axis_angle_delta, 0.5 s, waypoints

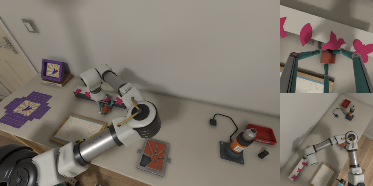R 553 -184 20, 15 4 -99, -27 -96 -8, 52, tips 0 -32 199, 28 16 200, -28 16 199. Base. Camera 79 -577 721, 67 22 -71, 27 -96 -4

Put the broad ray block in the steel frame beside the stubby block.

position: 0.0 0.0 0.0; rotation: -0.74 -0.64 -0.19 0.1; gripper: 4.2; thumb: 0.0 0.4 0.0; index: -0.5 -0.2 0.0; middle: 0.4 -0.2 0.0
base: 0.0 0.0 0.0
